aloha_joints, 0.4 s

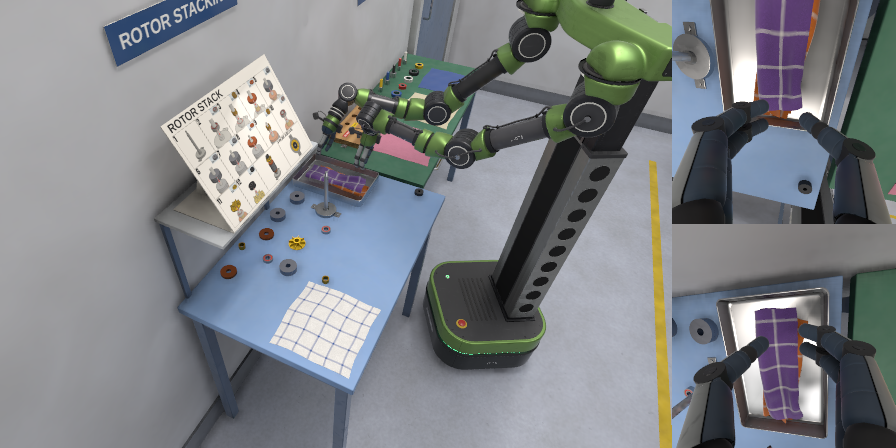R joints 13 36 64 45 -74 99, 761 -286 113, 29 2 -96, -47 -87 -17, 33, tips 0 -26 146, 12 24 147, -12 25 147. L joints -35 45 52 30 -89 94, 606 -189 113, 18 9 -98, -49 -85 -17, 33, tips 0 26 146, 12 -25 147, -12 -25 147. Torso joints 638. Base. Camera 815 1207 1153, -6 -71 -70, -100 6 2
[-0.619, 0.783, 0.913, 0.515, -1.548, 1.645, 0.26, 0.000, 0.026, 0.146, 0.012, -0.025, 0.147, -0.012, -0.025, 0.147, 0.221, 0.621, 1.118, 0.782, -1.288, 1.725, 0.26, 0.000, -0.026, 0.146, 0.012, 0.024, 0.147, -0.012, 0.025, 0.147, 0.638, 0.000, 0.000, 0.000]

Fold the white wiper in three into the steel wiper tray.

[-0.614, 0.667, 1.143, 0.521, -1.616, 1.706, 0.30, 0.000, 0.028, 0.146, 0.012, -0.027, 0.147, -0.012, -0.026, 0.147, 0.191, 0.566, 1.240, 0.754, -1.328, 1.787, 0.29, 0.000, -0.028, 0.146, 0.012, 0.026, 0.147, -0.012, 0.026, 0.147, 0.638, 0.000, 0.000, 0.000]
